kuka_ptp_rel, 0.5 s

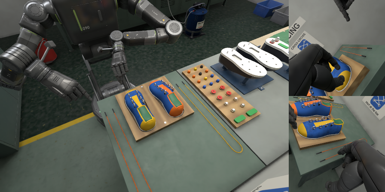R joints 51 43 -25 114 72 -89 9, 464 -179 147, -7 13 -99, 76 65 3, 48, tips 15 8 125, 15 99 126, 6 43 74, -10 40 66, -22 39 60. L joints 69 31 -96 138 -11 -90 74, 410 16 87, 58 -5 -81, -73 41 -55, 7, tips 15 -31 124, 16 -62 125, 6 -43 74, -10 -40 66, -21 -39 59. Torso joints 238. Base. Camera 917 -78 604, -56 24 -80, 44 90 -4

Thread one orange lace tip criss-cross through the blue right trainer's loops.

R: PTP_REL {A1 1.66, A2 -4.75, A3 -4.41, A4 -8.98, A5 2.74, A6 1.19, A7 -16.32}
R: GRIP(43.1)
R: SET_thumb({thumb_x 0.0, thumb_y 4.2, thumb_z 0.0})
L: PTP_REL {A1 -25.33, A2 -16.29, A3 0.85, A4 -17.74, A5 -40.24, A6 -12.22, A7 15.65}
L: GRIP(0.0)
L: SET_thumb({thumb_x 0.4, thumb_y -8.0, thumb_z -1.7})
L: SET_index({index_x 1.6, index_y 6.1, index_z -1.7})
L: SET_middle({middle_x 0.1, middle_y -0.2, middle_z -3.4})
L: SET_ring({ring_x 0.0, ring_y -0.9, ring_z -2.0})
L: SET_little({little_x -0.1, little_y 0.0, little_z -1.9})
SET_torso({t1 -1.3})
